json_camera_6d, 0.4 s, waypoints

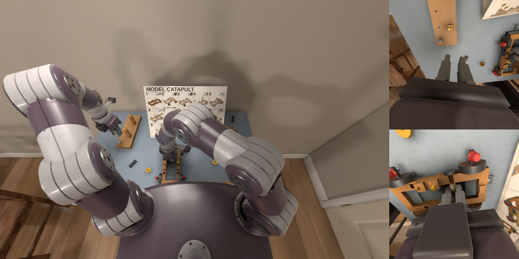R -117 145 818, 0 54 84, 0 -84 54, 13. L -370 16 743, 1 54 84, 94 28 -18, 21. Base. Head 0 57. Camera 806, 0 -54 -84
{"right": {"position": [-0.117, 0.145, 0.818], "rotation": [-1.000, 0.003, 0.000, -0.003, -0.842, 0.539], "gripper": 0.013}, "left": {"position": [-0.370, 0.016, 0.743], "rotation": [0.330, -0.797, 0.505, 0.944, 0.276, -0.182], "gripper": 0.021}, "base": [0.000, 0.000, 0.000], "head": [0.000, 1.001]}

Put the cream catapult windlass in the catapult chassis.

{"right": {"position": [-0.117, 0.146, 0.820], "rotation": [-1.000, 0.003, -0.001, -0.003, -0.842, 0.540], "gripper": 0.028}, "left": {"position": [-0.371, 0.016, 0.743], "rotation": [0.330, -0.797, 0.506, 0.944, 0.276, -0.182], "gripper": 0.021}, "base": [0.000, 0.000, 0.000], "head": [0.001, 1.001]}
